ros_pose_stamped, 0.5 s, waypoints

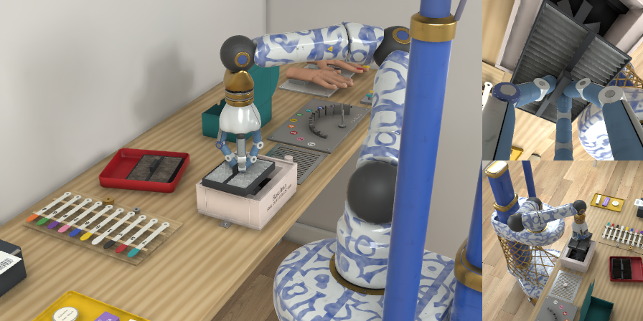R 402 -47 127, 0 0 -100, -99 -14 0, 6, tips 0 -16 146, 6 6 143, -6 6 143. Base. Camera -359 961 815, 53 -70 -47, -80 -59 -2
pose: {position: {x: 0.4020, y: -0.0466, z: 0.1270}, orientation: {x: -0.755, y: 0.656, z: 0.002, w: 0.001}}
gripper: {position: 0.0059}
thumb: {thumb_x: 0.0000, thumb_y: -0.0157, thumb_z: 0.1461}
index: {index_x: 0.0055, index_y: 0.0062, index_z: 0.1429}
middle: {middle_x: -0.0064, middle_y: 0.0061, middle_z: 0.1429}
base: {forward: 0.0000, left: 0.0000, turn_left: 0.000}

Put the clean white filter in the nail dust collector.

pose: {position: {x: 0.4172, y: -0.0975, z: 0.1170}, orientation: {x: -0.753, y: 0.658, z: 0.001, w: -0.001}}
gripper: {position: 0.0066}
thumb: {thumb_x: 0.0000, thumb_y: 0.0093, thumb_z: 0.1301}
index: {index_x: 0.0007, index_y: -0.0130, index_z: 0.1341}
middle: {middle_x: 0.0007, middle_y: -0.0120, middle_z: 0.1330}
base: {forward: -0.0001, left: 0.0001, turn_left: 0.000}
